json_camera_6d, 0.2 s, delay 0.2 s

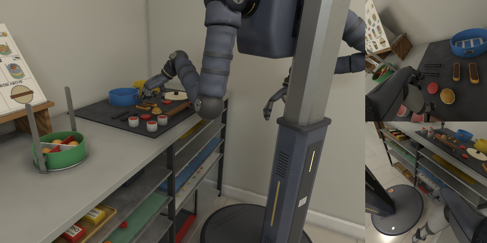R 456 -25 1213, 15 99 3, -97 14 19, 96, tips 15 -12 123, 21 106 124, 4 106 125, -13 107 122, -28 104 102. L -130 -95 1155, -7 84 54, 99 -1 14, 38, tips 15 -11 124, 15 -83 126, 6 -43 74, -10 -40 66, -21 -39 59. Base. Camera 1253, 0 -92 -39
{"right": {"position": [0.456, -0.025, 1.213], "rotation": [-0.188, 0.055, -0.981, -0.971, 0.141, 0.194], "gripper": 0.096, "thumb": [0.015, -0.012, 0.123], "index": [0.021, 0.106, 0.124], "middle": [0.004, 0.106, 0.125], "ring": [-0.013, 0.107, 0.122], "little": [-0.028, 0.104, 0.102]}, "left": {"position": [-0.130, -0.095, 1.155], "rotation": [-0.127, -0.543, 0.830, 0.990, -0.012, 0.143], "gripper": 0.038, "thumb": [0.015, -0.011, 0.124], "index": [0.015, -0.083, 0.126], "middle": [0.006, -0.043, 0.074], "ring": [-0.010, -0.040, 0.066], "little": [-0.021, -0.039, 0.059]}, "base": [0.000, 0.000, 0.000]}

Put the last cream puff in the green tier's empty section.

{"right": {"position": [0.456, -0.025, 1.213], "rotation": [-0.188, 0.055, -0.981, -0.971, 0.141, 0.194], "gripper": 0.096, "thumb": [0.015, -0.012, 0.123], "index": [0.021, 0.106, 0.124], "middle": [0.004, 0.106, 0.125], "ring": [-0.013, 0.107, 0.122], "little": [-0.028, 0.104, 0.102]}, "left": {"position": [-0.122, -0.109, 1.190], "rotation": [-0.087, -0.555, 0.827, 0.995, -0.002, 0.103], "gripper": 0.038, "thumb": [0.015, -0.011, 0.124], "index": [0.015, -0.083, 0.126], "middle": [0.006, -0.044, 0.073], "ring": [-0.010, -0.040, 0.066], "little": [-0.021, -0.039, 0.059]}, "base": [0.000, 0.000, 0.000]}
